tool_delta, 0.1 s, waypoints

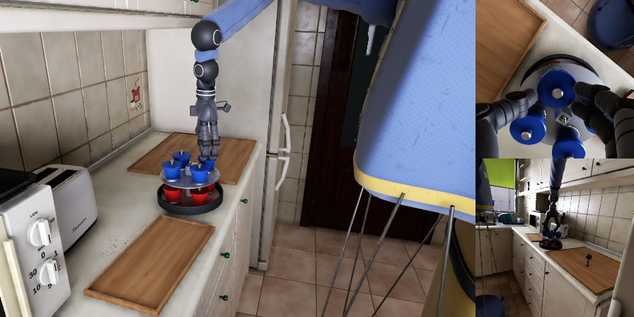R -92 401 1044, -1 100 0, 36 0 -93, 47, tips 0 -35 176, 15 35 178, -15 34 179. Base. Camera 1462, 2 38 93, 100 -4 0

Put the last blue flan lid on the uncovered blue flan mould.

R500500491500500501498t500500500i500498500m500499500 B500500500
